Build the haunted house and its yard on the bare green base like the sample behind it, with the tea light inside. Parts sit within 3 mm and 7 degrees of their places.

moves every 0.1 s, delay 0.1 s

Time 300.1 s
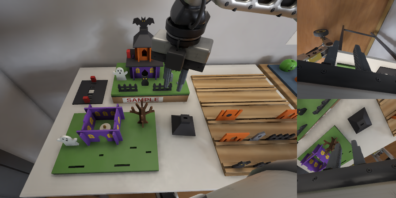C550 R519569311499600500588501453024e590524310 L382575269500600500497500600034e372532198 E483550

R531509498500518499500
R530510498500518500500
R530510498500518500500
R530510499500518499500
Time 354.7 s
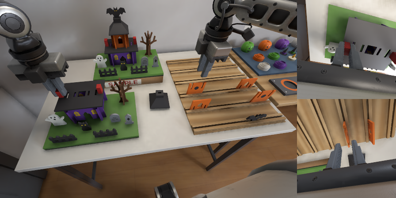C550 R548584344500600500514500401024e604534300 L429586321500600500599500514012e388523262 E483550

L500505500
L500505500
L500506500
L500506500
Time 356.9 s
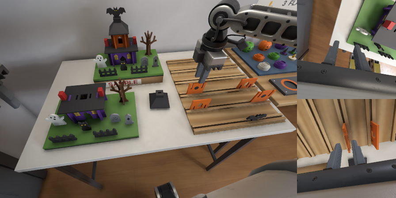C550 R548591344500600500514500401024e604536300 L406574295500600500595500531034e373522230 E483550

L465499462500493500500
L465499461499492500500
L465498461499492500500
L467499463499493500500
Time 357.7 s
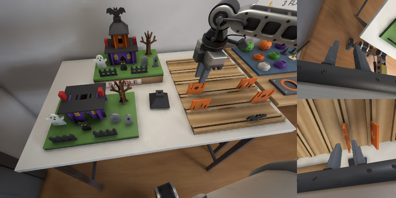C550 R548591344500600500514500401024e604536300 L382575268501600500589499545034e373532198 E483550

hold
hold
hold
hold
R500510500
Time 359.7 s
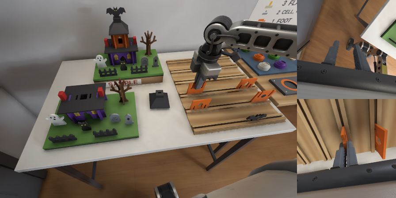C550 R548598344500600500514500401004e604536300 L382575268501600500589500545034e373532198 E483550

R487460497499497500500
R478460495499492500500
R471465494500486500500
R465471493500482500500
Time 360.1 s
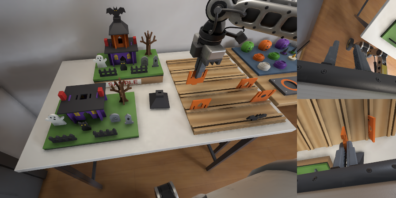C550 R542584343500600500520500402004e601533302 L382575268501600500589500545034e373532198 E483550

R461476492500481500500
R459481492500481500500
R458485491500481500500
R457488491500481500500e467491517
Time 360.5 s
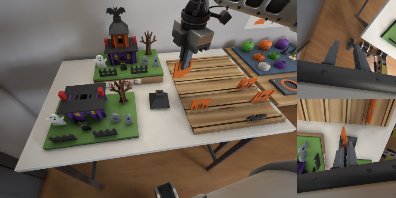C550 R524572339500600500549500413004e587529312 L382575268500600500589500545034e373532198 E483550

R456490491500481500500e466490515
R455492491500480500500
R455494491500481501500
R455495490500481501500
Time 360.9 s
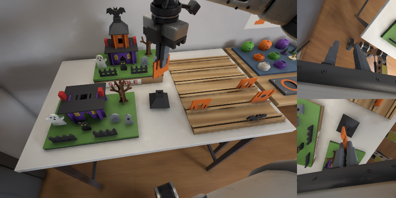C550 R507568336501600500570500428004e575526317 L382575268500600500589500545034e373532198 E483550

R455496490500481500500
R455497491500481500500
R455497491500481500500
R455497491501481501500
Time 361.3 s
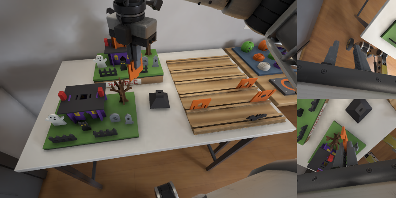C550 R487567332501600500587499451004e557525321 L382575268500600500589500545034e373532198 E483550

R455498491501481501500
R455499491500481500500
R455501491500481500500
R455503490500481501500
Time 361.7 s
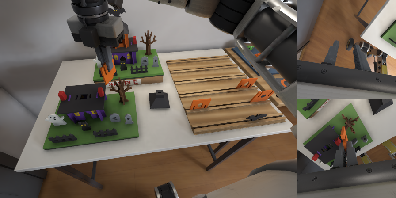C550 R465566327501600500598499482004e533523318 L382575268500600500589500545034e373532198 E483550

R456506491500481501500
R456512491501482500500
R458518491501485500500
R470523494500491500500
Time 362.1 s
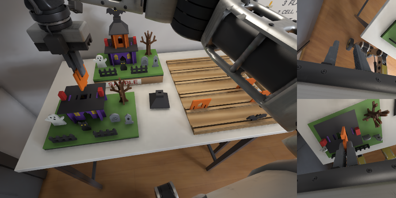C550 R446569323501600500600499509004e514525311 L382575268500600500589500545034e373532198 E483550

R483524497500497501500
R493516499
R498506500
hold
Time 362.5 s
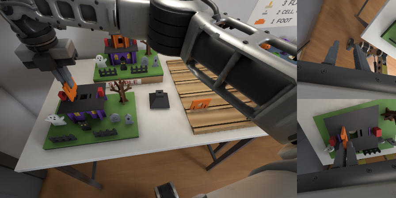C550 R439577322500600500599500514004e510528308 L382575268500600500589500545034e373532198 E483550

hold
hold
R500502500
R500504500
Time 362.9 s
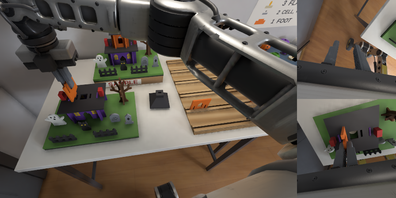C550 R439578322500600500599500514004e510528308 L382575268501600500589499545034e373532198 E483550

R500505500
R500506500
R500506500
R500506500
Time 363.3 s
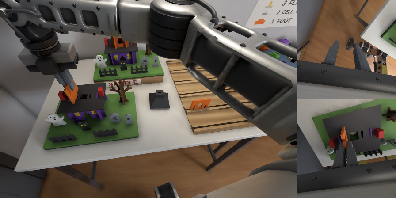C550 R439580322500600500599500514004e510530309 L382575268501600500589499545034e373532198 E483550

R500506500
R500504500
hold
hold
R500501500500500500520
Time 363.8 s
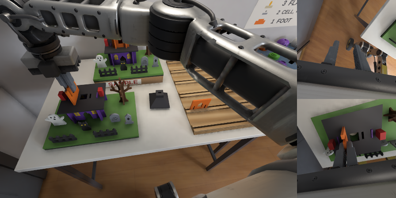C550 R439582322500600500599500514004e510530309 L382575268501600500589499545034e373532198 E483550

hold
hold
hold
hold
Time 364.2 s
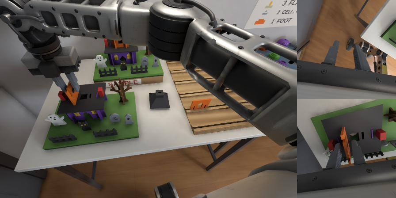C550 R439582322500600500599500514024e510530309 L382575268501600500589499545034e373532198 E483550

hold
R502486501
R506472501
R519469501500502500500
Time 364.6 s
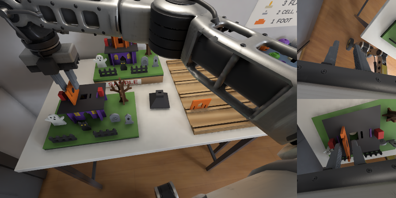C550 R440578322500600500599500514024e510529309 L382575268501600500589499545034e373532198 E483550

R533474502500505500500
R546483504500509500500
R553491503500513500500
R556497503499516500500
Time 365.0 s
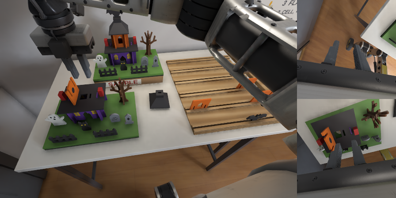C550 R458568323499600501600501501024e530524317 L382575268501600500589499545034e373532198 E483550

R557500504499516499500
R557504504499516499500
R556506504499517499500
R556507504499517500500
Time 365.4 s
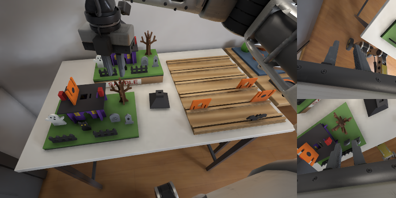C550 R480569325500600501598500480024e548525321 L382575268501600500589499545034e373532198 E483550

R556507504500516500500
R556507503500516499500
R556507503499516499500
R556507504499516500500
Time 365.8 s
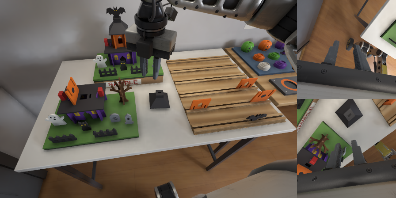C550 R507572326500600500589500454024e577529317 L382575268501600500589499545034e373532198 E483550

R556506504500516500500
R556506504500516499500e546501473
R555507504499516499500
R555507504500516500500
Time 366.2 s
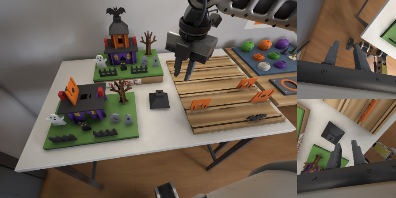C550 R528574328500600500577500437024e594530308 L382575268501600500589499545034e373532198 E483550

R556506504500516500500
R556506504500516499500
R555506504500516499500
R555507504500516500500
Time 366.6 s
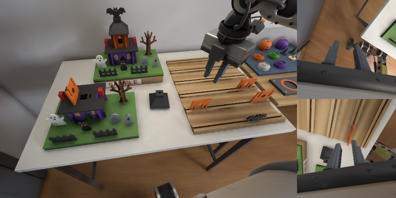C550 R555578330500600500557500418024e613532288 L382575268501600500589499545034e373532198 E483550

R556506504500515500500
R556506504500516499500
R555506504500516499500
R555507504500516500500
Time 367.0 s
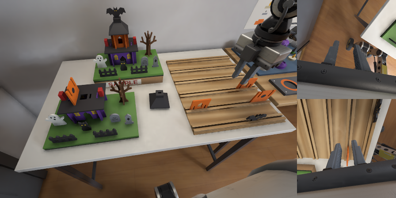C550 R579580331500600500536500407024e621532273 L382575268501600500589499545034e373532198 E483550

R555508504500515500500
R554511504500514500500
R551515503500511499500
R539520503500507499500e503502491
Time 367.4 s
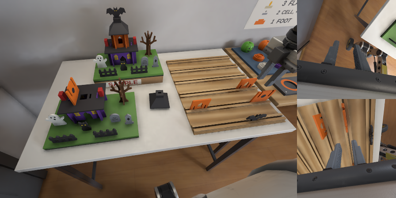C550 R603585333500600500517500401024e624531264 L382575268501600500589499545034e373532198 E483550

R524522502e502503496
R511514501e501501498
Re501499499
R500501500
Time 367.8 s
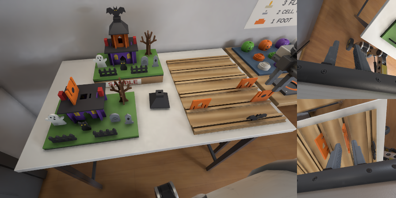C550 R609591333500600500514500401024e624532263 L382574268501600500589499545034e373532198 E483550

hold
R499502500
R499510500
R499519500
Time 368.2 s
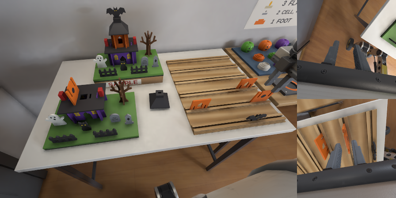C550 R609592333500600500514500401024e624532263 L382575268501600500589499545034e373532198 E483550

R500523500
R500521500
R500512500
R500504500
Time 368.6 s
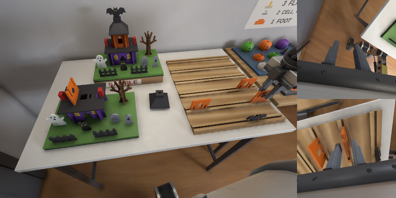C550 R609601333500600500514500401024e624532264 L382575268501600500589499545034e373532198 E483550

hold
R500500500500500500476
hold
hold
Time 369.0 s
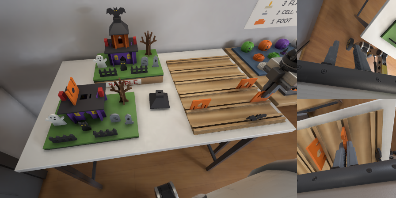C550 R609602333500600500514500401004e624532264 L382575268501600500589499545034e373532198 E483550

hold
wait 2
R500490500
R498479500
R490469500
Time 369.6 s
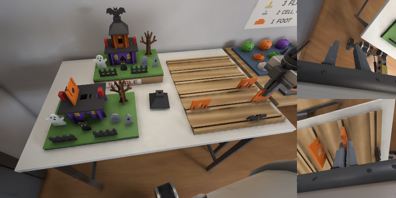C550 R609597333500600500514500401004e624532264 L382575268501600500589499545034e373532198 E483550

R480465499500498500500
R469466498500493500500
R459470497500488500500
R452476497499485500500
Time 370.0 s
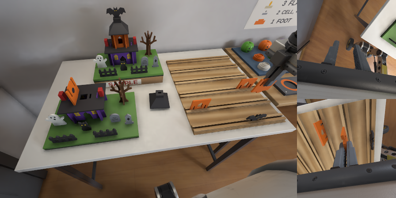C550 R599584333500600501521500402004e624532264 L382575268501600500589500545034e373532198 E483550

R448481497499484501500
R446485497500484501500
R446488496500483500500
R445490496500483500500
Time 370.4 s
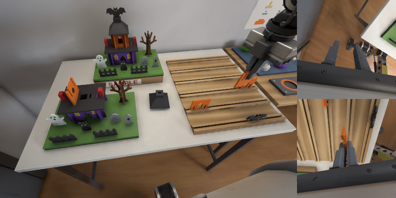C550 R576576331500600500544500410004e621532274 L382575268500600500589500545034e373532198 E483550

R445492497500484500500e481496535 Le500500501
R445493497500484501500
R445493497500483501500
R445495496500483500500
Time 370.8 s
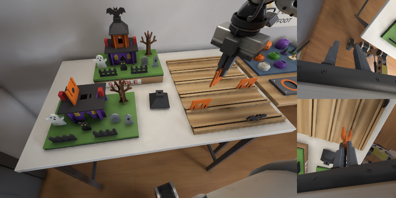C550 R549572330500600500567500426004e610531293 L382575268500600500589500545034e373532198 E483550

R445495496500483500500
R445495496500484501500
R445495497500484501500e457493532
R444495497500483500500
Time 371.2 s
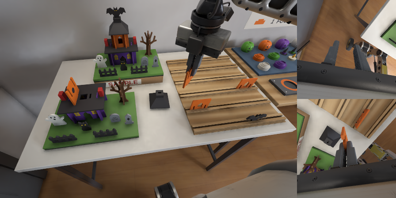C550 R525570328500600500583500445004e593529308 L382575268500600500589500545034e373532198 E483550

R444495496500483500500
R445495496500483501500
R445495497500484501500
R445495497500484500500
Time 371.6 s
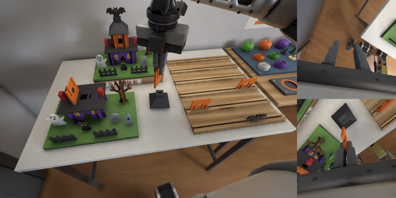C550 R501568327500600500595500468004e571527318 L382575268500600500589500545034e373532198 E483550

R445496496500483500500
R445497496501483501500
R445498497501483501500
R444501497500483501500
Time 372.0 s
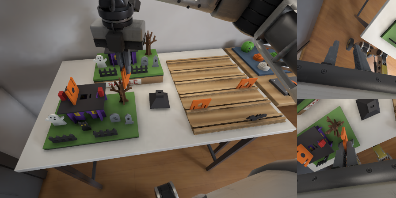C550 R477566325500600500600500492004e548525321 L382575268500600500589500545034e373532198 E483550

R445505497500484500500
R448511497501487500500
R454517497501491501500
R468523498500495501500
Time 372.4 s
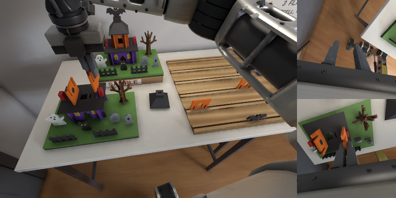C550 R455571324500600500599500512004e526526316 L382575268500600500589500545034e373532198 E483550

R483525500
R493517501
hold
hold
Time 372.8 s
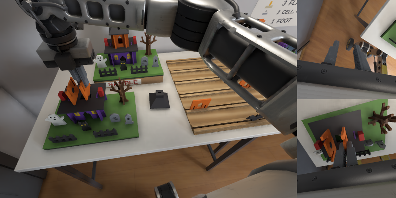C550 R450578324500600500599500514004e521529315 L382575268501600500589499545034e373532198 E483550

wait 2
R501502500
R501504500
R500506500
R500506500
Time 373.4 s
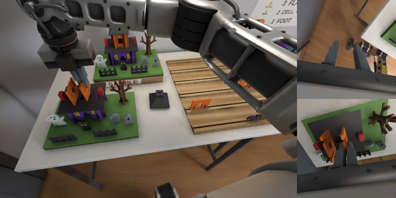C550 R450579324500600500599500514004e522530315 L382575268501600500589499545034e373532198 E483550

R500506500
R500506500
R500505500
R500504500
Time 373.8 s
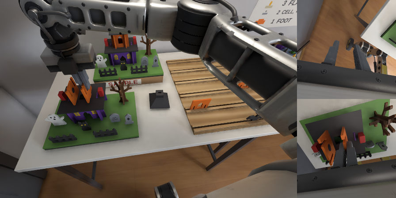C550 R450581323500600500599500514004e522531315 L382575268501600500589499545034e373532198 E483550

hold
hold
R500501501500500500520
hold
